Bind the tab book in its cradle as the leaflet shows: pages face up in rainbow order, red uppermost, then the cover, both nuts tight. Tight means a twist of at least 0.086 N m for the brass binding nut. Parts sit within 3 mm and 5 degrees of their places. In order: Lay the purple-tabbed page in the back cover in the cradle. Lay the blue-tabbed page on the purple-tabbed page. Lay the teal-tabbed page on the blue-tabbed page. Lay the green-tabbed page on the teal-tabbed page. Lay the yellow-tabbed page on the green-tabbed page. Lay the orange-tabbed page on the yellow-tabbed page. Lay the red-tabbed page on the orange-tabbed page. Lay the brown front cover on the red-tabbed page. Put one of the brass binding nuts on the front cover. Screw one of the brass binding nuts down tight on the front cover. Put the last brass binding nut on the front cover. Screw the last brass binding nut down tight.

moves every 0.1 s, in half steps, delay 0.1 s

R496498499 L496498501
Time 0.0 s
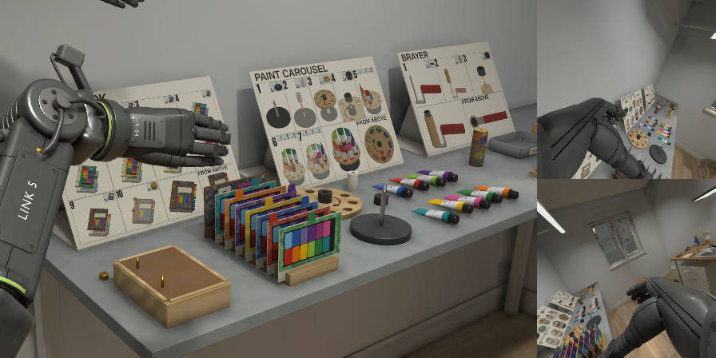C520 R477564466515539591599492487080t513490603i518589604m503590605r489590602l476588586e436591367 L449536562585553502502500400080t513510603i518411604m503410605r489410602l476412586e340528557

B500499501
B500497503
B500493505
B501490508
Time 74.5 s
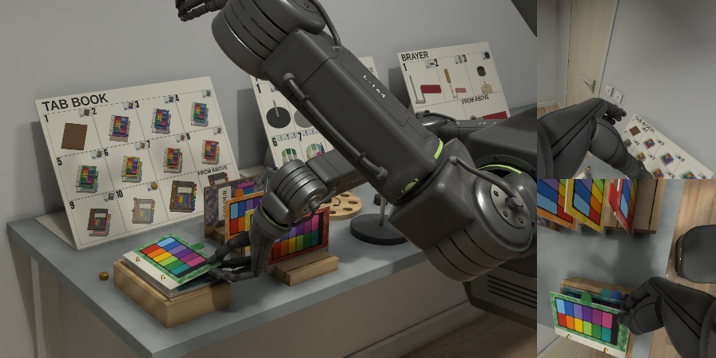C520 R484639529407537502537591520000t513536603i518544605m503543605r490539602l477540592e574595565 L480536556486553584599500517080t513510603i518411604m503410605r489410602l476412586e502528449

hold
R502498499
hold
hold
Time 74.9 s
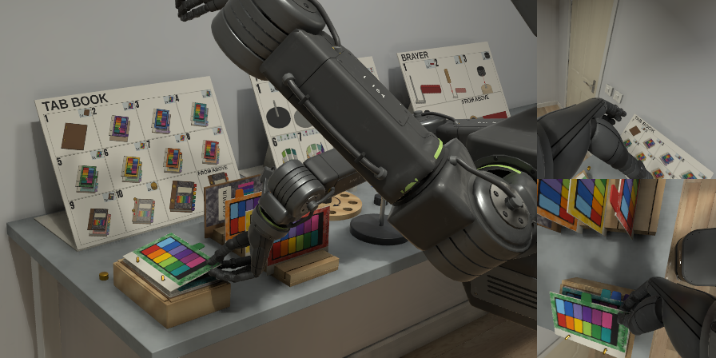C520 R484639529408539503538590521000t513536603i518544605m503543605r490539602l477540592e573594565 L480536556486553584599500517080t513510603i518411604m503410605r489410602l476412586e502528449

Rt501515494i499488495m501494497
Rt501500500i500499500m500499500
Rt500499500i500501500m500501500r500501500l500501500
Rt500499500i499502500m500502500r500502500l500502500
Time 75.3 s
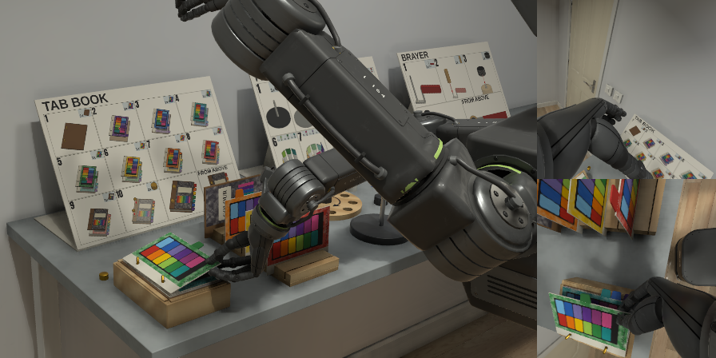C520 R484639529408539503538590521000t513534604i519545606m503544605r490539602l477540592e573594565 L480536556486553584599500517080t513510603i518411604m503410605r489410602l476412586e502528449

Rt499499499i500502499m500502499r500503500l500503500
Rt500498499i500503499m500503499r500504500l500504500
Rt500497500i499503500
Rt500498500m500502500
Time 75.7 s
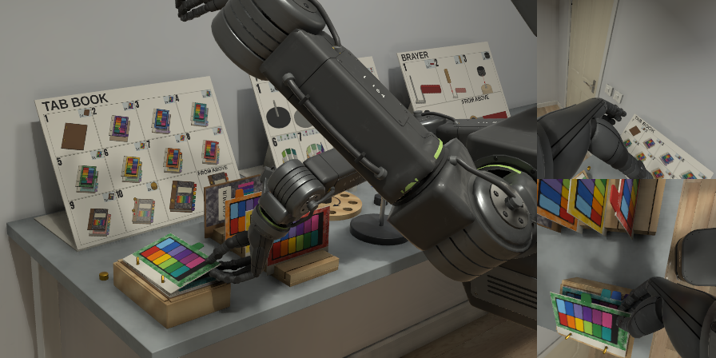C520 R484639529408539503538590521002t513532603i519548605m503547604r490542602l477544592e573594565 L480536556486553584599500517080t513510603i518411604m503410605r489410602l476412586e502528449

R508500500t500499500i500501500r500501500l500501500e503492505
R519500499t500501500e506486510
R527502499t500501500e509478515
R533506500e510484515
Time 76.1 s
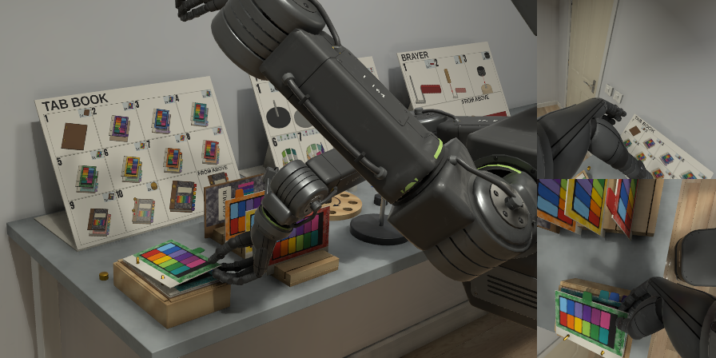C520 R486639529408539503538590521005t513531603i518549605m503548604r490543602l477545592e573593565 L480536556486553584599500517080t513510603i518411604m503410605r489410602l476412586e502528449

R537502500500498500500t500497500i500502500m500503500r500507500l499507500e516486519
R546484500504496499500t500497501m500503501l500505500e521478524
R542456499511488499500t500497501r500507500l500506500e513440522
R529424501521480499500t500498501l501504500e502396515
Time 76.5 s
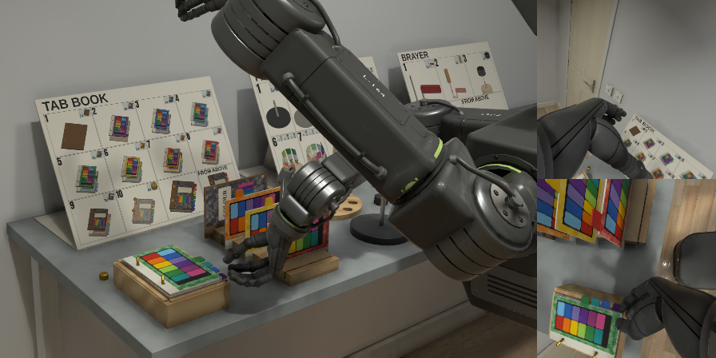C520 R492638529408539502538590523009t513529604i518551605m503551605r490549602l476550592e576589569 L480536556486553584599500517080t513510603i518411604m503410605r489410602l476412586e502528449

R516410510527472499500i499500500m501500500e506386510
R517414523532470498500l500501500
R523436539532468496500
R531456554532468496500
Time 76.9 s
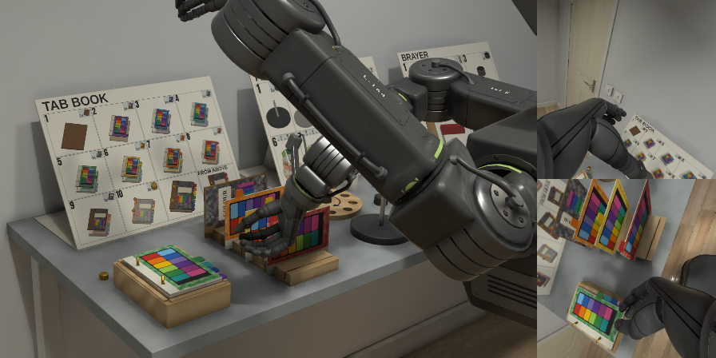C520 R496624531408540493533584544011t513528605i518551605m504551605r490552602l477553592e578572572 L480536555486553584599500517080t513510603i518411604m503410605r489410602l476412586e502528449

R536472566532468498500
R542480569533468499500
R542484569533468499500
R542484569532468498500
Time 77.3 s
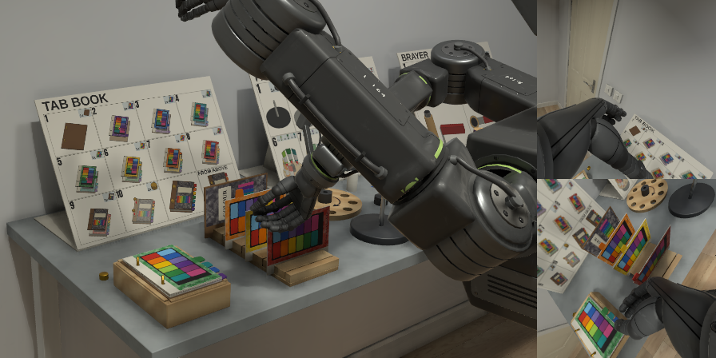C520 R502619542412543483523572565010t513528605i517551605m504551605r490552602l477553592e588565578 L480536556486553584599500517080t513510603i518411604m503410605r489410602l476412586e502528449

R540484568532468498500
R538488566532468498500
R539490564533468499500
R537492562532468498500
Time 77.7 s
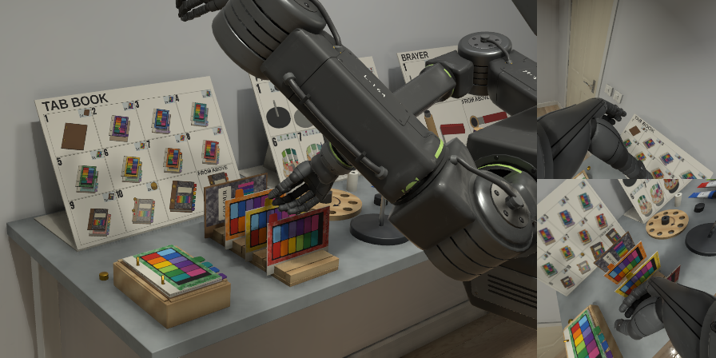C520 R510617554416549475509558581010t513528605i517551605m504551605r490552602l477553592e602562584 L480536556486553584599500517080t513510603i518411604m503410605r489410602l476412586e502528449

R536492559532468498500
R534496559532468498500
R535498557533468499500
R533500556533468499500
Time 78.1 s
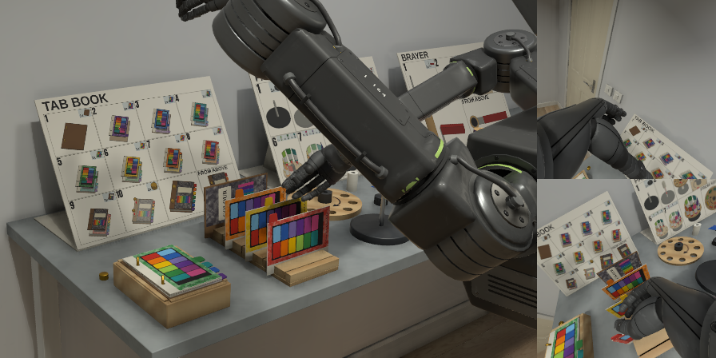C520 R516617565423555468492540591010t513528605i517551605m504551605r490552602l477553592e614561587 L480536556486553584599500517080t513510603i518411604m503410605r489410602l476412586e502528449

R533502554532468498500
R532504552532468498500
R530506551531468500500e557522505
R530504551533468500500e553528504
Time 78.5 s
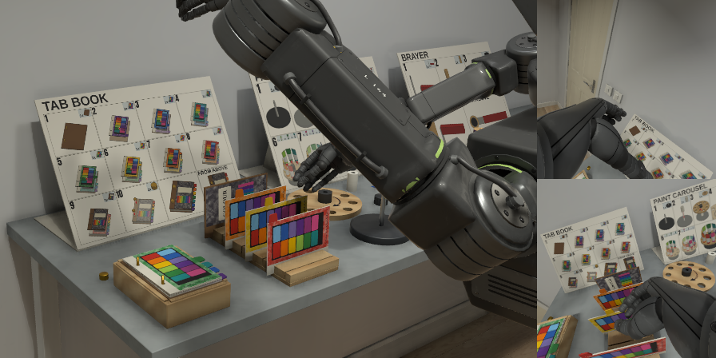C520 R522617575430563465473522594010t513528605i517551605m504551605r490552602l477553592e626561588 L480536556486553584599500517080t513510603i518411604m503410605r489410602l476412586e502528449

R530506549532468498500e557530503
R532504550532468498500e554528500
R530506549532468498500e546526498
R530504549533468499500e542520497
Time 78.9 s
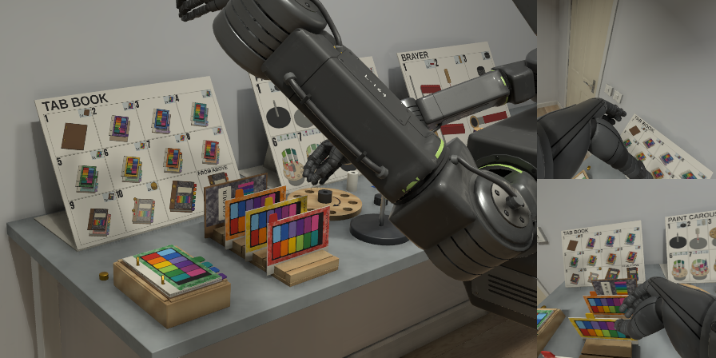C520 R527619585438570465455504589010t513528605i517551605m504551605r490552602l477553592e636566589 L480536556486553584599500517080t513510603i518411604m503410605r489410602l476412586e502528449

R524510544531472500500e528514497
R512518532525476500500e513510499
R500524515516484500500
R491524502
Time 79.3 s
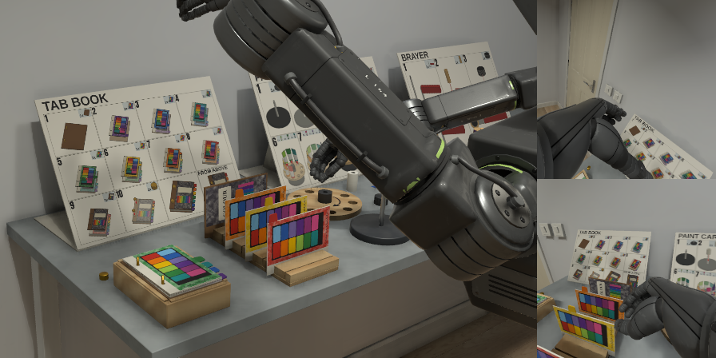C520 R531621592444576468441491580010t513528605i517551605m504551605r490552602l477553592e642569588 L480536556486553584599500517080t513510603i518411604m503410605r489410602l476412586e502528449

R489518493
R492510492
hold
R499500496
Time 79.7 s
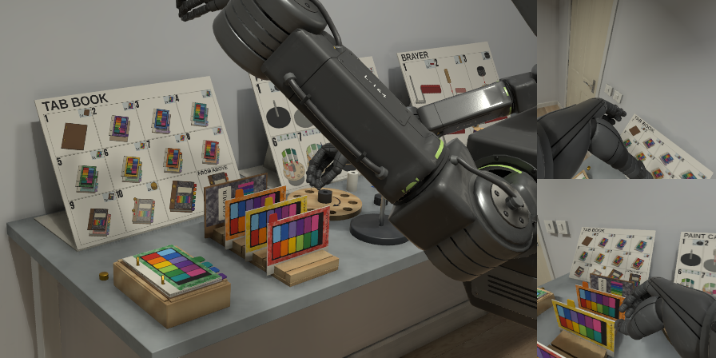C520 R529625592445577468439488578010t513528605i517551605m504551605r490552602l477553592e640571589 L480536556486553584599500517080t513510603i518411604m503410605r489410602l476412586e502528449

hold
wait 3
R499498496
hold
R499500496
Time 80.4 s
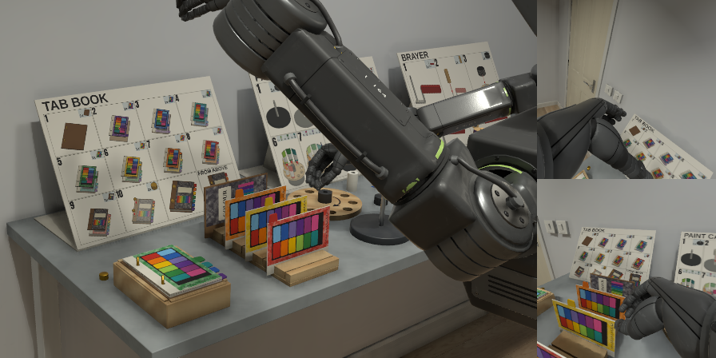C520 R529625592445577468439488578010t513528605i517551605m504551605r490552602l477553592e640572589 L480536556486553584599500517080t513510603i518411604m503410605r489410602l476412586e502528449

hold
hold
hold
R490512491502498499500
R481526487
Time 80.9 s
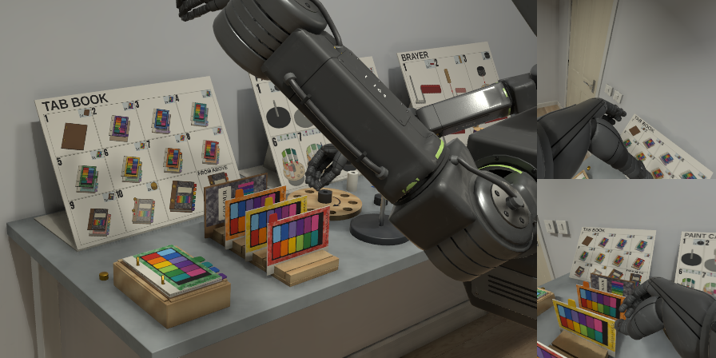C520 R529625592445577468439488578010t513528605i517551605m504551605r490552602l477553592e640572589 L480536556486553584599500517080t513510603i518411604m503410605r489410602l476412586e502528449

R476532483
R479528486t500503500i500498500m500497500r500497500l500497500
R485522488t500506500i500496500m500495500r500495500l500495500
R489518489m500495500r500495500l500495500
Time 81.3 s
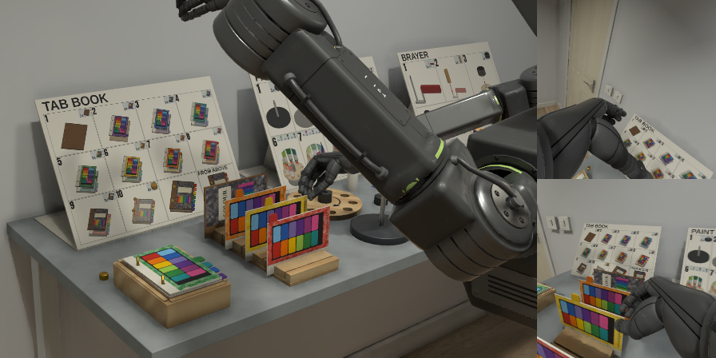C520 R526630590446578468438488577010t513528605i517551605m504551605r490552602l477553592e635575590 L480536556486553584599500517080t513510603i518411604m503410605r489410602l476412586e502528449

R492510492t500505500i500496500m500495500r500495500l500495500
Rt500505500i500496500m500495500r500495500l500495500
Ri500496501
R501500498t500502499m500499499r500497500l501497500
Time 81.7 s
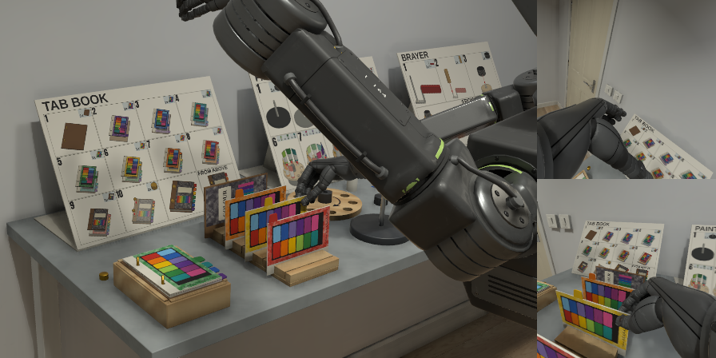C520 R524633589446578469438488577000t513534605i517547605m504545606r490545602l476546592e633577590 L480536556486553584599500517080t513510603i518411604m503410605r489410602l476412586e502528449

Rt501516493i500493496m500496497r500496500l501496500
Rt503529485i499486492m500492495
Rt505537477i499481489m501489494l500498500
R501492498t505535478
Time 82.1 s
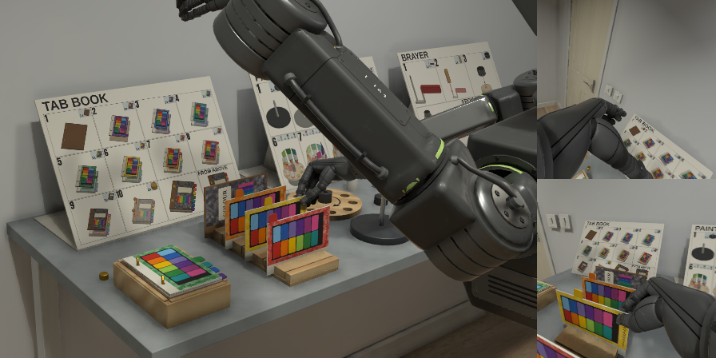C520 R524633588446578469438488577000t513536604i518545605m503544605r489540603l477542592e633577590 L480536556486553584599500517080t513510603i518411604m503410605r489410602l476412586e502528449

R500470500t505533479
R498440501499500502500m497488493
R492412498
R486398490e491440496
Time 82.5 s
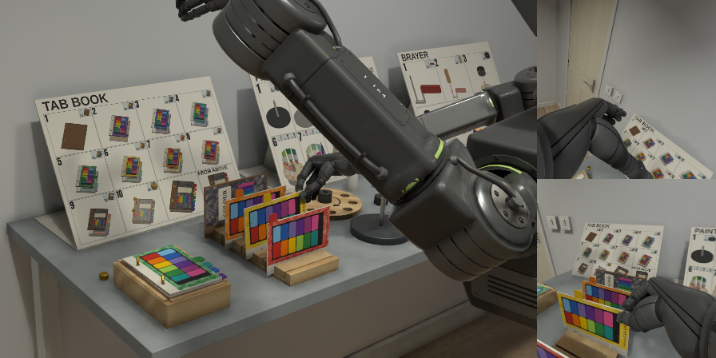C520 R523629589445578469438488577000t514537604i517546605m507545606r490539602l477541592e633575590 L480536556486553584599500517080t513510603i518411604m503410605r489410602l476412586e502528449

R478392482498502501500e483434493
R471396478496504501500e475436491
R468416471489510501500i499480489m497486492
R470442465483516502500
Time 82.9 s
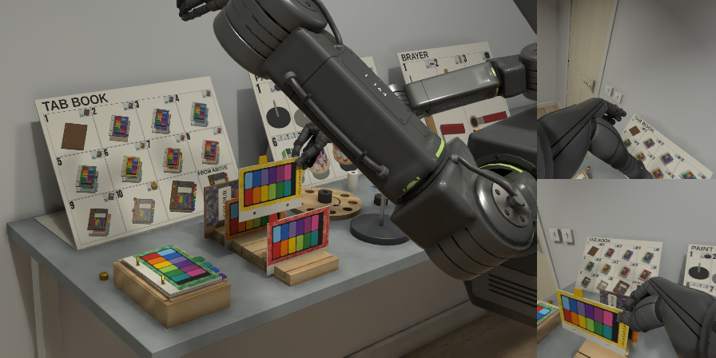C520 R520611587444577468439488578000t514538604i517546605m507545605r490539602l477541592e632564589 L480536556486553584599500517080t513510603i518411604m503410605r489410602l476412586e502528449

R474470458475524502500
R475488454470528502500m501488493
R475496454468530504500
R475500454465530505500
